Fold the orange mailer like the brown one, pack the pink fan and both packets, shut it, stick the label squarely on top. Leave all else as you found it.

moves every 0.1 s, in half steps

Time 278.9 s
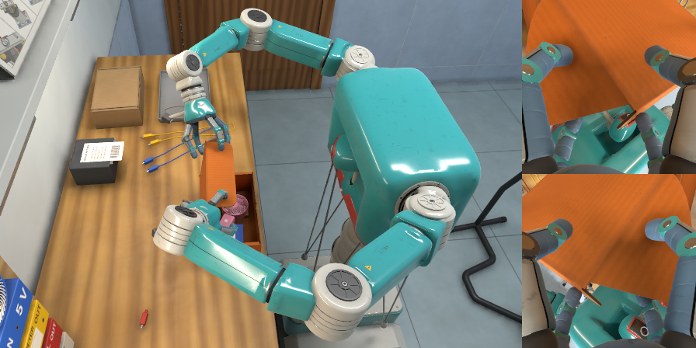C549 R477694440535571438577516562083t500451623i549500623m500548623r449500623e500661530 L482693386522570567412484545083t500548623i549500623m500452623r451500623e537659321

R520534501487508475500 L520532505519494477500
R516524499481508485500 L516520503521490489500
R516516497476510497500r505500500 L516514505524488501500r501500500
R514510495474514503500r506500500 L514510507526488509500i499500500
R514512495474514507500r507500500 L514510507525488513500
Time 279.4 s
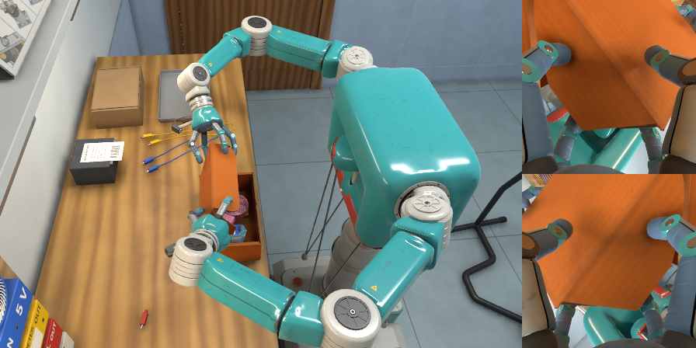C549 R480698439532554422584521550083t500451623i551500622m500548623r448500623e502671540 L485698388517553583408478533083t500548623i551500623m500452623r451500623e542668314

R520516495477508515500i498500501 L518512509519490519500
R526518495481504523500r508500500 L525516511513496525500i497500501
R528520495488502531500i496500502 L526518509506500532500
R528522497494500534500r509500500 L526520507500500534500i496500501
R526520499500496534500i496500501 L524518505494502534500
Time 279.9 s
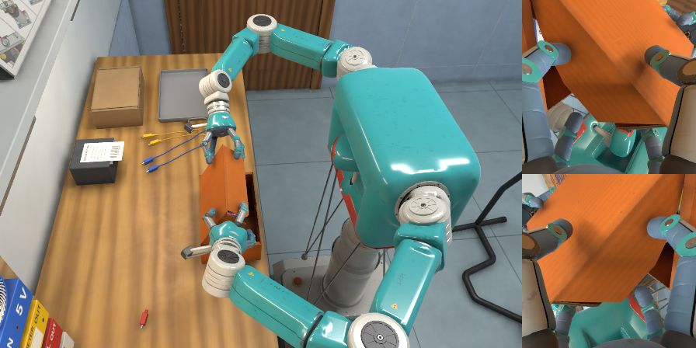C549 R486704439516551415577547543083t500451623i551500623m500548623r449500623e506675549 L491703389500550587416453527083t500548623i550500623m500452623r451500623e552671306

R522520501508496534500i495500501r509500501 L520516501486504533500e523486489
R516516501518498531500 L514514499477502527500e516474495
R510512503524498529500e501436486 L512510499471502522500i496500500e512468497
R508510504527500527500i499500500 L512510497469500520500i499500500e508466502
R508508504525502525500i502500499r507500500 L510508497471500518500i501500500
